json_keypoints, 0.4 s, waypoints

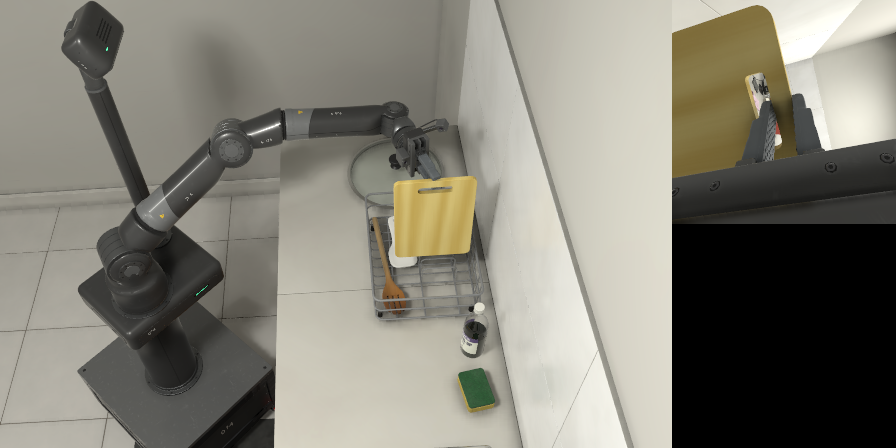R 632 541 411, 91 -42 1, -1 -1 100, 20. Camera 1271 -373 1630, -46 43 -78, 73 68 -6
{"arm": {"points": [523.3, 591.8, 410.8, 632.3, 541.3, 391.7, 631.8, 540.8, 431.3]}}

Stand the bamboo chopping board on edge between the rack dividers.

{"arm": {"points": [527.6, 601.8, 343.7, 637.0, 552.1, 336.4, 636.6, 552.4, 356.4]}}
